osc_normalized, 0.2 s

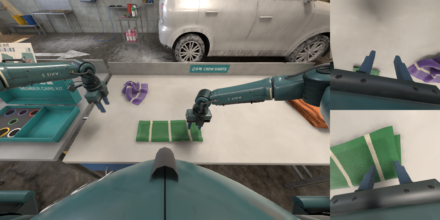R 458 -159 869, 1 0 -100, 0 -100 0, 47. L 523 313 962, 0 0 -100, 100 0 0, 47. Base. Head 0 48. Camera 108 0 1393, 67 0 -74, 0 -100 0

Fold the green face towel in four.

[0.002, 0.000, -0.073, 0.000, 0.000, 0.000, 0.15, 0.000, 0.000, 0.000, 0.000, 0.000, 0.000, 0.14, 0.000, 0.000, 0.000, 0.000, 0.000]
